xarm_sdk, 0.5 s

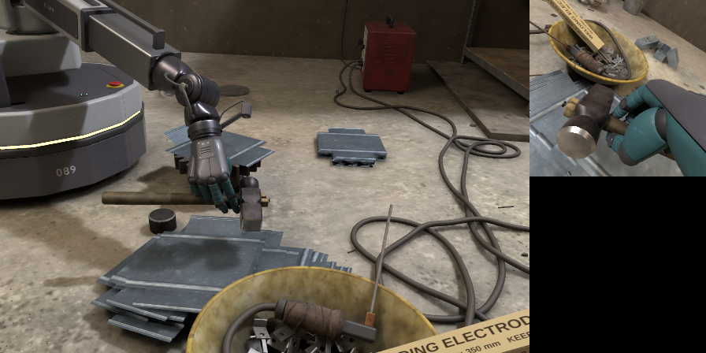R 198 -772 145, 20 -14 -97, -56 -83 0, 0, tips 16 40 120, 28 58 122, 5 52 119, -8 29 64, -17 31 56. Camera -172 -1395 558, 53 73 -43, 81 -58 2
arm.set_servo_cartesian([197.8, -771.8, 145.0, 179.9, -14.0, -33.8])
arm.set_gripper_position(4)
arm.move_thumb(15.9, 39.7, 119.6)
arm.move_index(27.7, 57.8, 121.8)
arm.move_middle(5.4, 52.2, 119.4)
arm.move_ring(-7.7, 29.1, 63.7)
arm.move_little(-17.1, 30.7, 56.4)

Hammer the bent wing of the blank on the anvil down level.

arm.set_servo_cartesian([216.0, -711.4, 166.6, 179.0, -16.6, -16.4])
arm.set_gripper_position(0)
arm.move_thumb(20.4, 73.1, 97.9)
arm.move_index(20.1, 38.6, 114.0)
arm.move_middle(5.2, 46.3, 116.1)
arm.move_ring(-8.2, 28.9, 63.9)
arm.move_little(-16.4, 30.7, 57.1)
